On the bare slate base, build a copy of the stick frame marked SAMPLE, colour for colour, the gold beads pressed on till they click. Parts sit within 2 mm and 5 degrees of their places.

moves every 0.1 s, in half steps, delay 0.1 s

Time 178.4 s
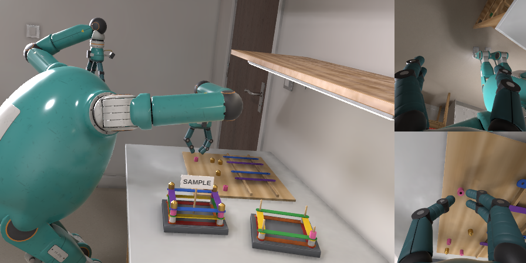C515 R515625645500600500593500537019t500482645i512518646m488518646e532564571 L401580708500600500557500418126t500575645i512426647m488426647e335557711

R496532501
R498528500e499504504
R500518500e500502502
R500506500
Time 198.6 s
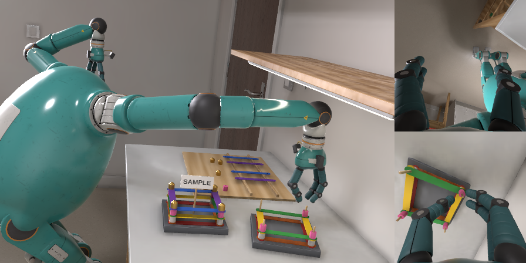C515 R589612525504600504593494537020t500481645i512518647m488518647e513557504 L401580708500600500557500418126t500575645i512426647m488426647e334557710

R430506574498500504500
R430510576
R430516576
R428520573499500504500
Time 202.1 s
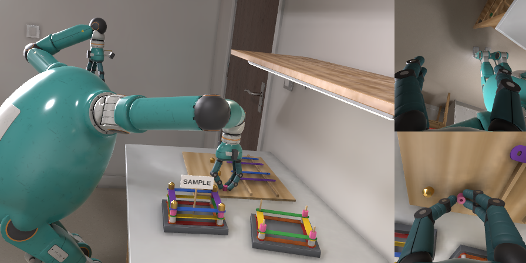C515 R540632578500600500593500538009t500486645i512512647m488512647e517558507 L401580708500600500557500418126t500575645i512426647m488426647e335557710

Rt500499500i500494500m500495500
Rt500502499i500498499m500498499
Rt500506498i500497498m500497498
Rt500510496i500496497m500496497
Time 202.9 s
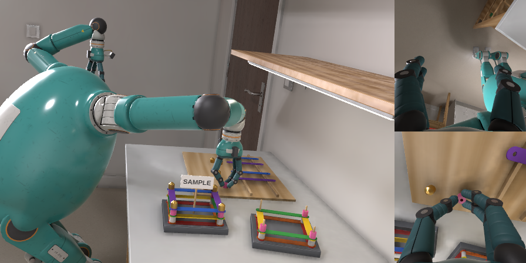C515 R540628578500600500593500538004t500488645i512510646m488510646e516558507 L401580708500600500557500418126t500575645i512426647m488426647e335557710

R515446462
R529466431500500498500
R536480408502500498500
R539484402
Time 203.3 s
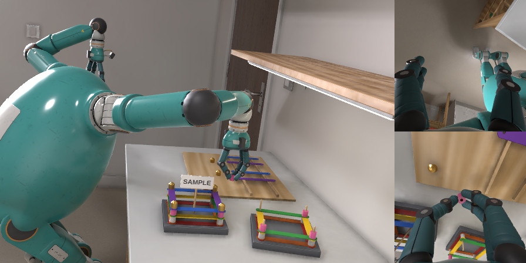C515 R544619566501600500593499538004t500488645i512510647m488510647e510554501 L401580708500600500557500418126t500575645i512426647m488426647e335557710

R538482404500500498500
R538474404
R536474406500500498500e459494473
R538482404e465498477
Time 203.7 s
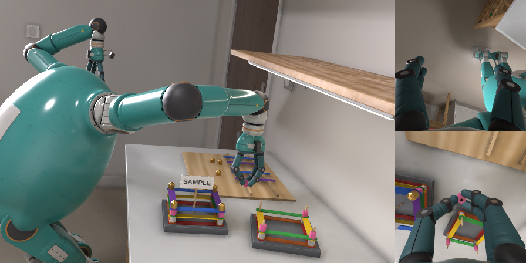C515 R553614545502600501593498537004t500488645i512510647m488510647e498551492 L401580708500600500557500418126t500575645i512426647m488426647e335557710

R538492410500500498500e474498485
R532496419500500498500
R524500439
R515508460498500498500
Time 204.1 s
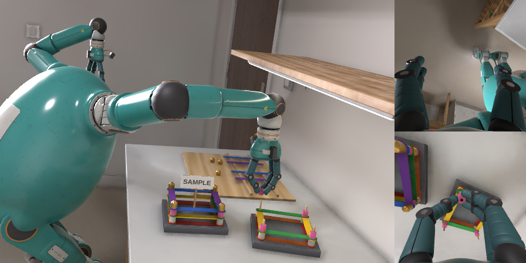C515 R560612526503600503593496537004t500488645i512510647m488510647e492550489 L401580708500600500557500418126t500575645i512426647m488426647e335557710

R508510481
hold
R502500498
hold
hold
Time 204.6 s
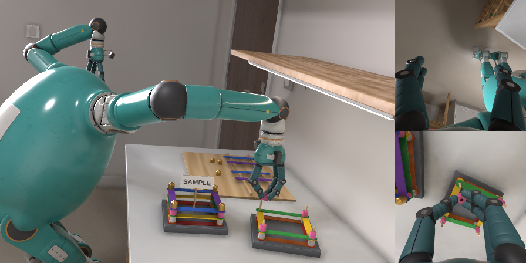C515 R562613522504600502593496538004t500488645i512510647m488510647e491550488 L401580708500600500557500418126t500575645i512426647m488426647e335557710

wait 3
R495500511502500496500
R489502521503500494500
R490504519
R495508511
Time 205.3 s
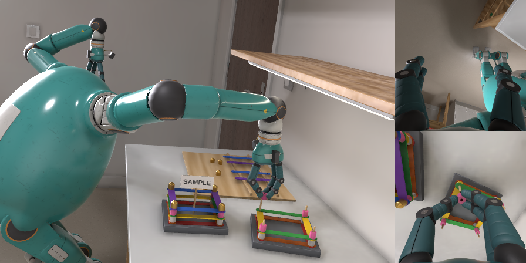C515 R561613524506600503592493537004t500488645i512510647m488510647e490549488 L401580708500600500557500418126t500575645i512426647m488426647e335557711

R499512506
R500516502502500500500
R500522500
R498528500
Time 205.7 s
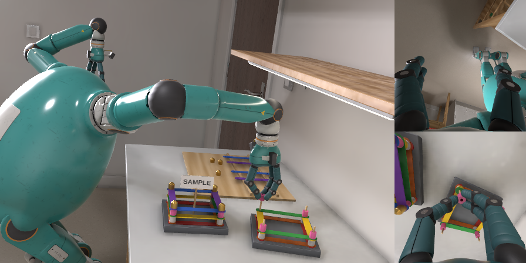C515 R560616525506600503592493537004t500488645i512510647m488510647e490549488 L401580708500600500557500418126t500575645i512426647m488426647e335557711

R498530500
R500526500
R500516500
R500506500
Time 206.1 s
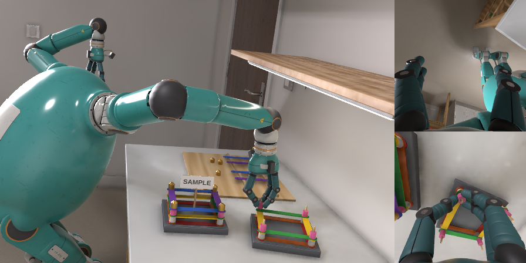C515 R560622525506600504592493537004t500488645i512509647m488510647e491550488 L401580708500600500557500418126t500575645i512426647m488426647e335557711

hold
hold
Rt500505499i500495498m500495498
Rt500502499i500498499m500498499
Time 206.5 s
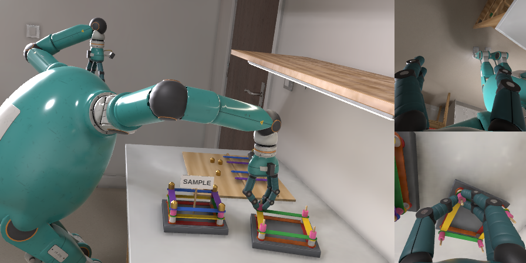C515 R560623525506600504592493537004t500488645i512509647m488510647e491550488 L401580708500600500557500418126t500575645i512426647m488426647e335557710

Rt500499500i500501500m500501500
Rt500498500i500502500m500502500
Rt500497500i500504500m500503500
Rt500496500i500505500m500504500
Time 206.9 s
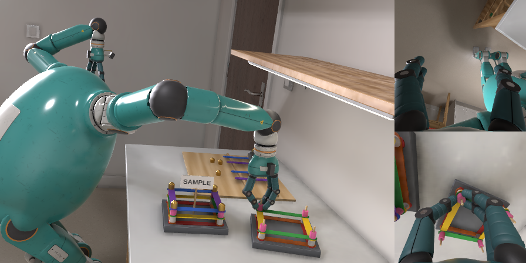C515 R560623525506600504592493537008t500486645i512511647m488512647e491550488 L401580708500600500557500418126t500575645i512426647m488426647e335557710

Rt500494500i500507500m500507500
Rt500497500m500505500
Rt500498500i500503500
hold
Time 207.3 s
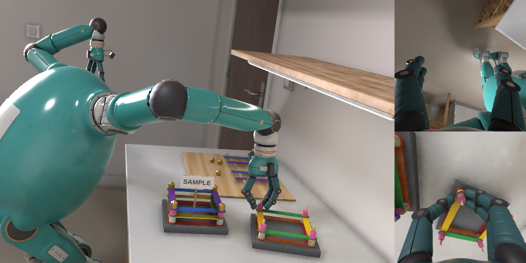C515 R560623525506600504592493537019t500481645i512517647m488517647e491550488 L401580708500600500557500418126t500575645i512426647m488426647e335557710

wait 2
R500496500
R500484500
R500470502
R501454508500498500500
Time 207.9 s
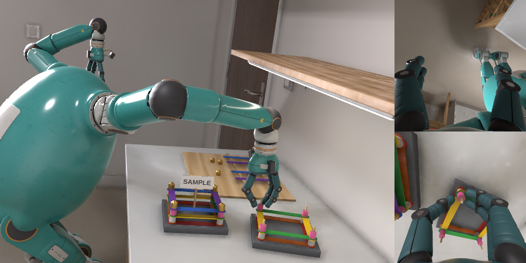C515 R560620525507600504592493537019t500481645i512518647m488518647e490549488 L401580708500600500557500418126t500575645i512426647m488426647e335557710

R501446522500494500500
R501466557498484502500
R501496589498476502500
R501510605500472502500
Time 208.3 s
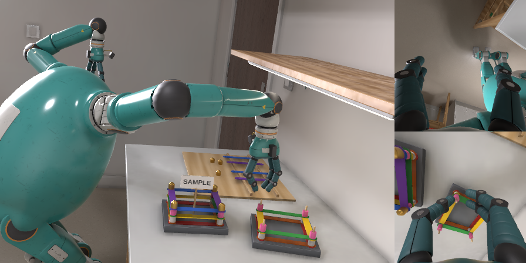C515 R560612534506600504589493545019t500481645i512518647m488518647e493549489 L401580708500600500557500418126t500575645i512426647m488426647e335557711

R500512607500470502500
R501510605500470500500
R500510607500470500500
R500510607500472502500
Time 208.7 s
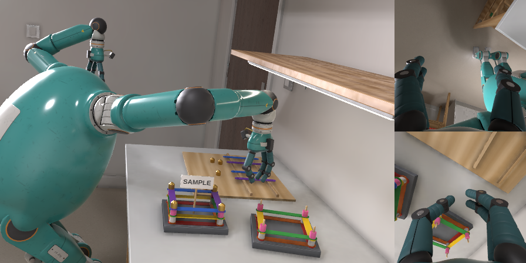C515 R560614558504600504577494564019t500481645i512518647m488518647e506553498 L401580708500600500557500418126t500575645i512426647m488426647e335557711

R503512605498472502500e562518566
R502512607498470500500e557514572
R501510605500470500500
R501510605500470502500
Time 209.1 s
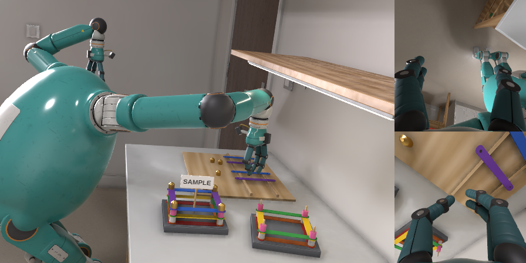C515 R561617582502600503560496580019t500481645i512518647m488518647e520557512 L401580708500600500557500418126t500575645i512426647m488426647e334557710

R502508607500472500500
R500510609500472500500
R501512605500470500500e530514595
R502512607498470500500e524510600
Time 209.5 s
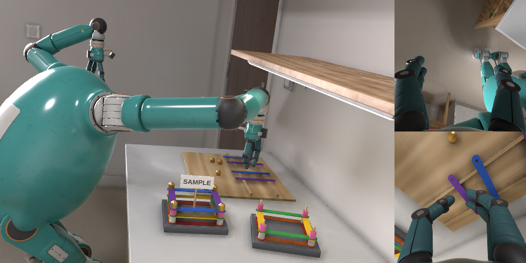C515 R561619606500600503541497591019t500481645i512518647m488518647e530562531 L401580708500600500557500418126t500575645i512426647m488426647e334557710

R501510605498472500500
R500510607500470500500
R500512607500470500500
R502510607500472498500
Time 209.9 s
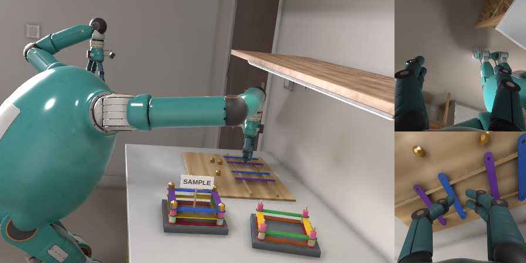C515 R561621629499600502519499598019t500481645i512518647m488518647e534565554 L401580708500600500557500418126t500575645i512426647m488426647e334557710

R500508607500472498500
R501510601498472498500
R502510595498474498500
R502508579500478498500
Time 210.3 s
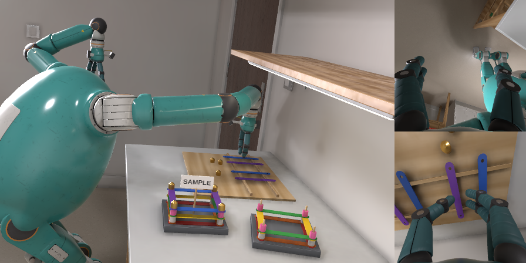C515 R561623652499600500498500600019t500481645i512518647m488518647e531568580 L401580708500600500557500418126t500575645i512426647m488426647e334557710

R503506559500484498500
R502502534500490498500
R500502516
hold
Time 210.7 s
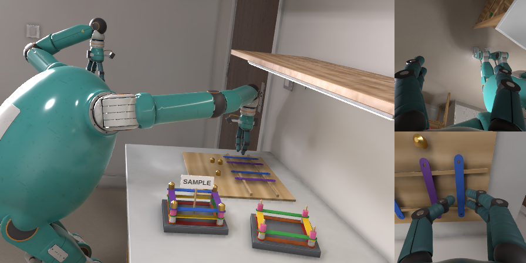C515 R561624663500600500487500599019t500481645i512518647m488518647e522570599 L401580708500600500557500418126t500575645i512426647m488426647e334557710

hold
hold
hold
hold
R500514500t500504501i500495500m500494500
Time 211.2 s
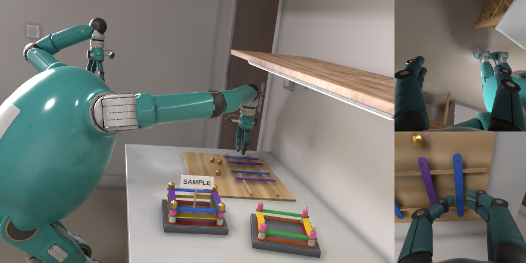C515 R561624663500600500488500599019t500481645i512518647m488518647e522570599 L401580708500600500557500418126t500575645i512426647m488426647e334557710

R498526500
R496526499500502502500t500504500i500495500
R498518500t500503499i500497499m500497499
R500510500t500507497i500494498m500495498
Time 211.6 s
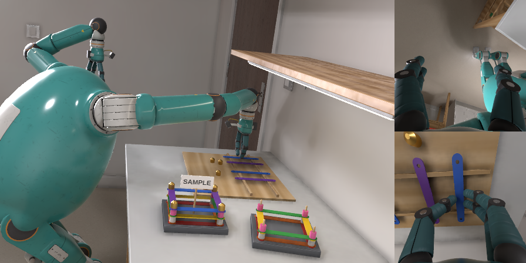C515 R561629663499600500488500599011t500485646i512513647m488513647e522572599 L401580708500600500557500418126t500575645i512426647m488426647e334557710

Rt500502500i500499500m500499500
Rt500499500
Rt500501500i500499500m500498500
Rt500505498i500495498m500495498
Rt500504499i500497499m500496499
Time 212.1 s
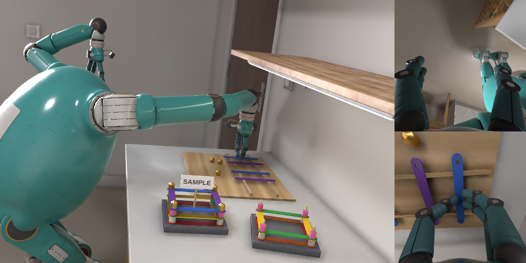C515 R561630663499600500488500599005t500488645i512511646m488510646e522573599 L401580708500600500557500418126t500575645i512426647m488426647e334557710

R500498500t500504499i500497499m500496499
R500486500t500504499i500497499m500497499
R501470496
R505458476500506500500t500505498i500496499m500496498e516470468
